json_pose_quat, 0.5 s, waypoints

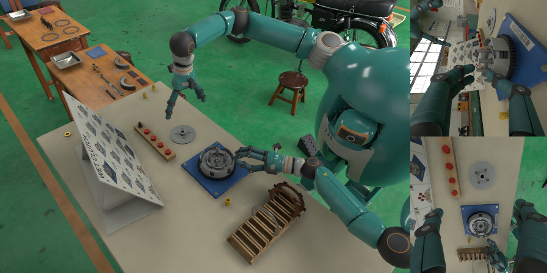R 524 -378 202, -1 -1 -100, -98 -19 2, 126, tips 0 -75 146, 12 74 147, -12 74 147. L 440 -153 97, 64 -74 -18, -14 11 -98, 19, tips 0 22 146, 12 -15 147, -12 -15 147. Base. Camera 863 310 848, -36 -59 -72, -86 51 1
{"right": {"position": [0.524, -0.378, 0.202], "rotation": [0.009, 0.771, -0.637, -0.001], "gripper": 0.126, "thumb": [0.000, -0.075, 0.146], "index": [0.012, 0.074, 0.147], "middle": [-0.012, 0.074, 0.147]}, "left": {"position": [0.440, -0.153, 0.097], "rotation": [0.214, -0.279, 0.715, -0.604], "gripper": 0.019, "thumb": [0.000, 0.022, 0.146], "index": [0.012, -0.015, 0.147], "middle": [-0.012, -0.015, 0.147]}, "base": [0.000, 0.000, 0.000]}

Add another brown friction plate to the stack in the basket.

{"left": {"position": [0.426, -0.058, 0.131], "rotation": [0.136, -0.552, 0.744, -0.353], "gripper": 0.014, "thumb": [0.000, 0.017, 0.146]}}
